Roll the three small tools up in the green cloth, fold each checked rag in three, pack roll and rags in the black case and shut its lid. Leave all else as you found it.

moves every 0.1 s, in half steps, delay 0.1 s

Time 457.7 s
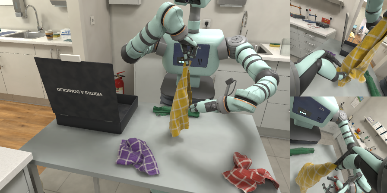C526 R539560459500600500592500539000t505537604i515539604m505539553e482559492 L548600444483550585595485528011t513477604i513444605m505464562e625580468

L499498520501512482500e470496498
L501498520499512484500e472498498
L501502524501508490500e488508501
L500504526e502518504
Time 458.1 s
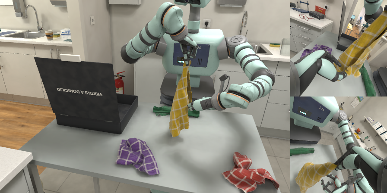C526 R539560459500600500592500539000t505537604i515539604m505539553e482559492 L548600448495551586594474521011t513477604i513444605m505464562e622580468

L503508524e508524506
L505508524e510524509
L503506522
L501506518
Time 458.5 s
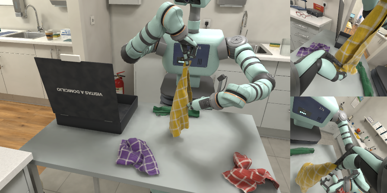C526 R539559459500600500592500539000t505537604i515539604m505539553e482559492 L548602453495551586594474520011t513477604i513444605m505464562e625585470

L501504514
L499502510
L500500508
hold
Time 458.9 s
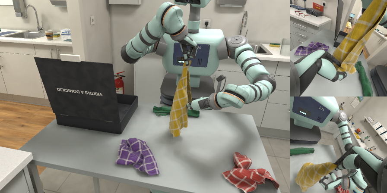C526 R539560459500600500592500539000t505537604i515539604m505539553e482559492 L548604455495551586594474520011t513477604i513444605m505464562e626587470

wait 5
Lt500501500
Lt499497500i500505500
hold
Lt500496500i500505500
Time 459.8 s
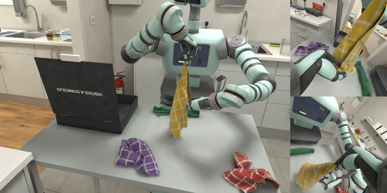C526 R539560459500600500592500539000t505537604i515539604m505539553e482559492 L548604455495551586594474520008t512476604i513447605m505464562e626587470

Lt500496500i500505500
Lt500496500i500505500
Lt500496500i501505500
Lt500496500i501506500
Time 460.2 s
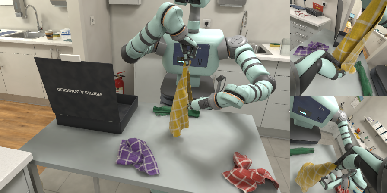C526 R539560459500600500592500539000t505537604i515539604m505539553e482559492 L548604455495551586594474520000t513471604i513453606m505464562e626587470

Lt500496500i501505499
Lt500496500i501506499
Lt500496500i501505499
Lt500495500
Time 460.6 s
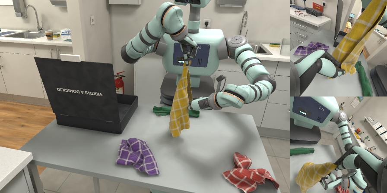C526 R539560459500600500592500539000t505537604i515539604m505539553e482559492 L548604455495551586594474520000t513469605i514456606m505464562e626587470

Lt500493500
Lt500495499
Lt501490497i501509497m500500498
Lt501489496i501510496m500500497
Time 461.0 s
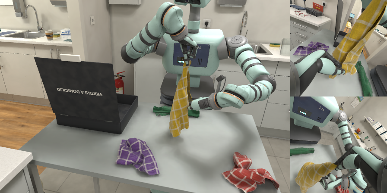C526 R539560459500600500592500539000t505537604i515539604m505539553e482559492 L548604455495551586594474520000t512468606i515458605m505464562e626587470

hold
Lt501488496m500500497
Li501508497
Lm500500497
hold
Lm500500498
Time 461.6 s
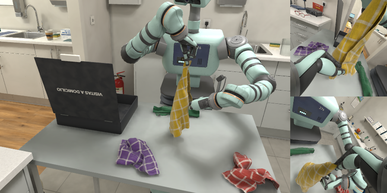C526 R539560459500600500592500539000t505537604i515539604m505539553e482559492 L548604455495551586594474520000t512468606i514460605m505464557e626587470

Lm500499498
hold
hold
hold
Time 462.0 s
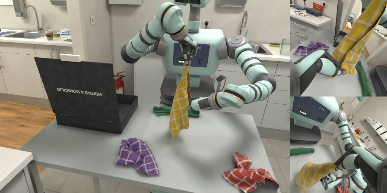C526 R539560459500600500592500539000t505537604i515539604m505539553e482559492 L548604455495551586594474520000t512468606i514460605m505463555e626587470

hold
R500498504500504500500 L502496502498498500500
R498498504500510500500 L506494500496496502500
R496498502500516500500 L510490499494492502500
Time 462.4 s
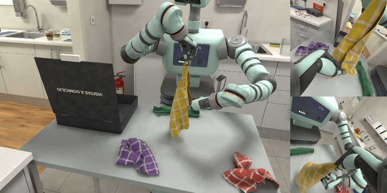C526 R539560459500600500593500536000t505537604i515539604m505539553e481559493 L549604455494552585594475522000t512468606i514460605m505463555e628587471

R494498502500522500500 L512488499492488500500
R494500504500528500500 L514488497490486501500
R492500502500532500500 L518486497488484501500
R492500502500534498500 L518486497488484501500
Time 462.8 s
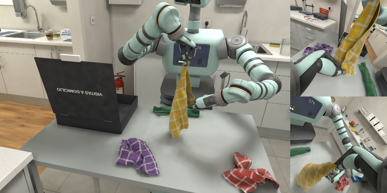C526 R537560459500600500599500516000t505537604i515539604m505539553e477562494 L552602453485558580591477534000t512468606i514460605m505463555e635587472

R492500502500536500500 L518486495490484501500
R492500502500536500500 L518486495490484501500
R490500501500534500500 L518484497488484501500
R490500501500534500500 L516482497486482497500
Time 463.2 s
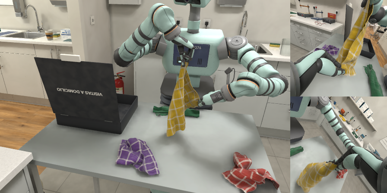C526 R535561459500600500599500488000t505537604i515539604m505539553e472564496 L556599452475565572586482547000t512468606i514460605m505463555e643587474

R488500501498534500500 L516478495486482495500
R486500501498534500500 L516474497486482495500
R484502499500536500500 L516474497484482493500
R484502499500536500500 L516474495483482491500
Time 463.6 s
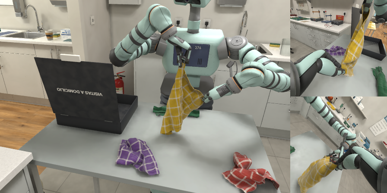C526 R532562458500600499592500462000t505537604i515539604m505539553e467565499 L559595450468574559578484561000t512468606i514460605m505463555e650583476

R486502499500534500500 L516474495483482491500
R486502499500534500500e485502509 L516474497484482493500
R486500499500534500500e485502509 L516474497484482493500
R486500499500534500500 L516474495484482493500
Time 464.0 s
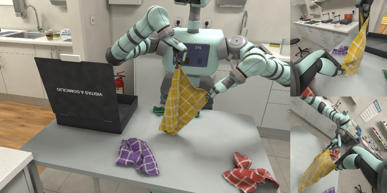C526 R529563457500600500579500438000t505537604i515539604m505539553e462564502 L563590448466583545567489573000t513468606i514460605m505463555e656577477

R486502499500536500500 L514474495483482491500
R486502497500536500500 L512474497485482489500
R486502497500534498500 L508474496487482489500
R486502497500534498500 L504472496487482487500
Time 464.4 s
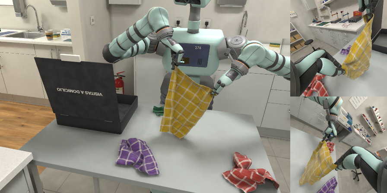C526 R526564456501600500559500419000t505537604i515539604m505539553e459561504 L566585446467590530555493583000t513468606i514460605m505463555e658570477

R486504495500534498500 L504474496487482485500
R488504495500534498500e496494504 L504472496487482485500
R488502497500534498500e498492502 L502472496487482485500
R488502497500536498500 L502474496489482485500
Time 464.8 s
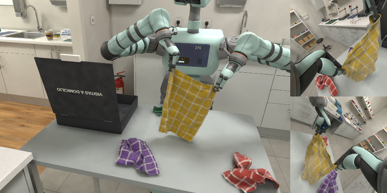C526 R524565455502600500535499406000t505538604i515538604m505539553e457558506 L567580444474595516543496590000t513468606i514460605m505463555e657562476

R488504495500536498500 L504474496489482485500
R488504495500534498500 L502472494489484485500
R490504495500534498500 L500472494489486485500
R490504493500534498500 L498474496493486486500
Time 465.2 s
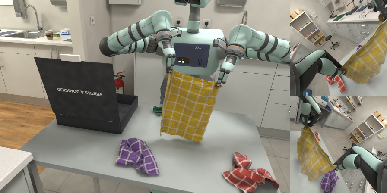C526 R521567453504600500509499400000t505538604i515538604m505539553e456554507 L568574442484599505530500595000t513468606i514460605m505463555e653553474

R490504493500534498500 L496474496497488486500
R492502496500530500500 L496476496497490488500
R494500496500524500500 L498480496497492490500
R496500498500518498500 L500484498496494494500
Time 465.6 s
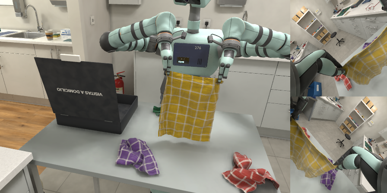C526 R519568451505600499486500401000t505538604i515538604m505539553e457549507 L567570440493600502522500597000t513468606i514460605m505463555e647546473

R496500500500512500500 L500488500498496496500
R498498502500506500500 L498492502
hold
hold
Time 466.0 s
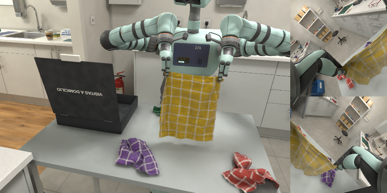C526 R519568451505600499480500402000t505538604i515538604m505539553e457547507 L567569440495600501521500598000t513468606i514460605m505463555e646544472

hold
hold
hold
hold
hold
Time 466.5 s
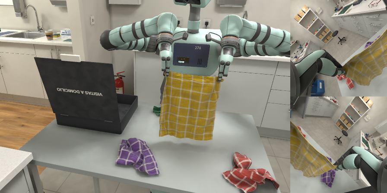C526 R519568451505600499480500402000t505538604i515538604m505539553e457547507 L567569440495600501521500598000t513468606i514460605m505463555e646544472

hold
hold
hold
hold
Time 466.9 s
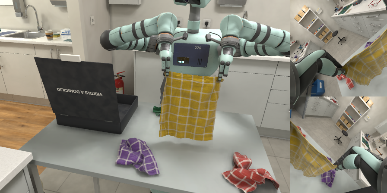C526 R519568451505600499480500402000t505538604i515538604m505539553e457548507 L567569440495600501521500598000t513468606i514460605m505463555e646544472

hold
hold
R502502504 L502502504
R502508506e498516498 L502508506
R502514508e498518498 L504514508
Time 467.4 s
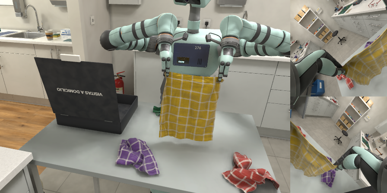C526 R519569451505600499480500402000t505538604i515538604m505539553e457549507 L567570440495600501521500598000t513468606i514460605m505463555e646545472

R501518512e494516502 L503518512
R501522516e496514502 L503522516
R503526520e496516502 L505524520
R505526522e496516502 L505524522
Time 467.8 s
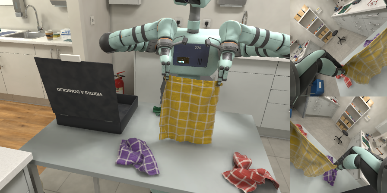C526 R519575454505600499480500402000t505538604i515538604m505539553e456552507 L568575443495600501521500598000t513468606i514460605m505463555e648547473

R505524524e494514504 L505524524
R504524526e494514504 L506524526
R504522528 L506524526
R506522528502500500500 L504522528502500498500
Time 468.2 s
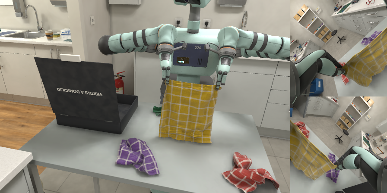C526 R520581459505600498480500402000t505538604i515538604m505539553e454554508 L569581448494600501521500598000t513468606i514460605m505463555e651550473

R506522528504500500500 L504522528504500498500
R506522528504500498500 L506520528
R506520528504500498500 L506520528504500500500
R504520528504500500500 L506520528504500498500
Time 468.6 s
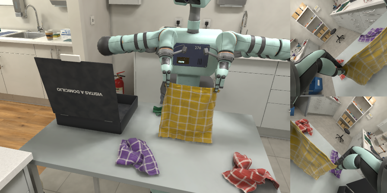C526 R522587465506600501480502402000t505538604i515538604m505539553e453555509 L570587454495600504521498598000t513468606i514460605m505463555e652551474

R506520528504500500500 L506520530504500498500e502512500
R506518528506500498500 L506520530506500498500e502512500
R506518530508500498500 L506518528508500498500e502508500
R506520530510500499500 L506518528510500499500e500508500
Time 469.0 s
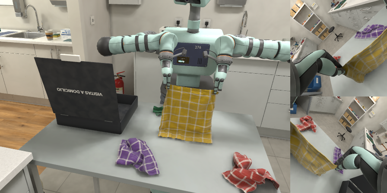C526 R523592471506600505480507402000t505538604i515538604m505539553e452556510 L572592460496600508521493598000t513468606i514460605m505463555e653552474

R506518528512500497500 L504518530512500499500
R506516530512502497500 L504518530512500497500
R506516530510500499500 L506516530510500497500
R504514526510500499500 L506512526510500499500
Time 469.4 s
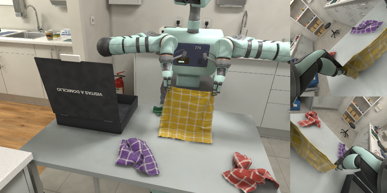C526 R524596478508599514480515403000t505538604i515538604m505539553e452556510 L573596467498599516520484597000t513468606i514460605m505463555e653553474

R505512522508500498500 L505512522508500498500
R503508516506500498500 L503508516506500498500
R501504512504500498500 L501504512504500498500
hold
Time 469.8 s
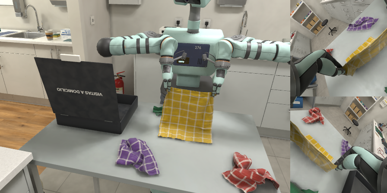C526 R525599482509598519480520404000t505538604i515538604m505539553e452557510 L574599471499598521520479596000t513468606i514460605m505463555e653553474

R502498504 L500498504
R502498502
hold
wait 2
Re502510498
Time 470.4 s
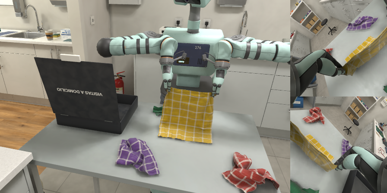C526 R525599482509598519480520404000t505538604i515538604m505539553e452557510 L574599471499598521520479596000t513468606i514460605m505463555e653553474

R498498502
hold
hold
hold
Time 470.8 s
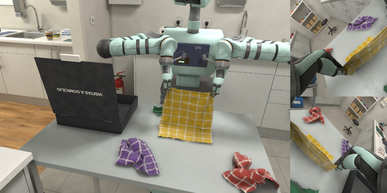C526 R525599482509598519480520404000t505538604i515538604m505539553e452558510 L574599471499598521520479596000t513468606i514460605m505463555e653553474

hold
R500498498 L500498498
R498500492502500500500 L498500492502500500500
R495502488 L497502486
R493502484504500500500 L495504482504500500500
R493504476504500498500 L491504477504500498500
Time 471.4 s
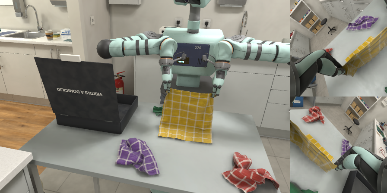C526 R524600479509597520480522404000t505538604i515538604m505539553e452559510 L573600468499597523520478595000t513468606i514460605m505463555e653555474

R494504472504500498500 L492504473504500498500
R492506471504500498500 L492506471504500500500
R492508473504500498500 L492508471504500500500
R494508474504500500500 L494508474504500498500
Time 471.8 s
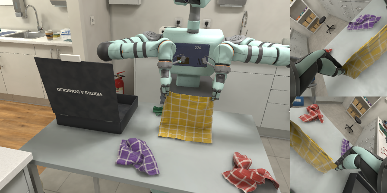C526 R522602473511596524481526405000t505538604i515538604m505539553e452563510 L571602462500596527520474594000t513468606i514459605m505463555e651558473

R494510474504500500500 L494510474506498498500e486522493
R494514474506500498500 L494512474506498498500
R494514474506500498500e508528494 L494514474504500498500
R493514476504500498500 L493516476504500500500
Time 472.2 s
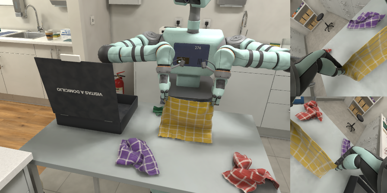C526 R521605466511595529481531407000t505538604i515538604m505539553e454567508 L570605455501595531519469593000t513468606i514459605m505463555e648561471

R493516476506500498500 L495516476506500500500
R495516476506500498500 L495516476506500498500
R495516476504502498500 L495516476506500498500
R495518478504502500500 L493518478
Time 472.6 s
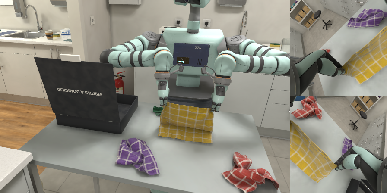C526 R519609460513593534481536408000t505538604i515538604m505539553e456571507 L569609449502593536519464591000t513468606i514459605m505463555e645565470

R495518478504500500500 L495518478504500500500
R495520480504500498500 L497520480
R495520480 L495520482502500500500
R495522480502500500500 L495520482502500498500
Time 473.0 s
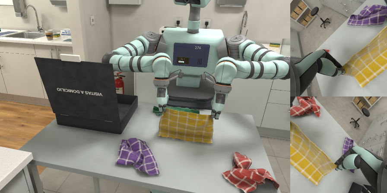C526 R518614455513592537481539410000t505538604i515538604m505539553e458574506 L568614444503592539519461590000t513468606i514459605m505463555e643569470

R497522482502500500500 L495522482502500498500
R497518484502500500500 L497520484502500500500
R497514488502500500500 L499514488502500500500
R498510492 L499508490502500500500
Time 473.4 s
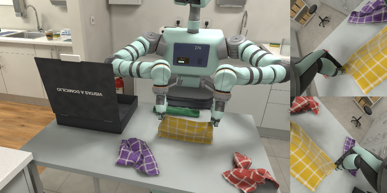C526 R517619450513591539481541411000t504538604i515538604m505539553e461577505 L567619440503591542519459589000t513468606i514459605m505463555e640572469

R498506496500500500500 L498506494
hold
L500498502
R500496502
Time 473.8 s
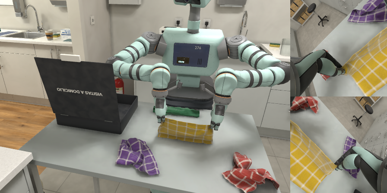C526 R517620449513591540481542411000t505538604i515538604m505539553e461578505 L566621438503591542519458589000t513468606i514459605m505463555e639573469

hold
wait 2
R502498504496500500500 L500498506496500500500
R504500508492500502500 L502500508492500502500
R501502512488500503500 L503502512488500503500
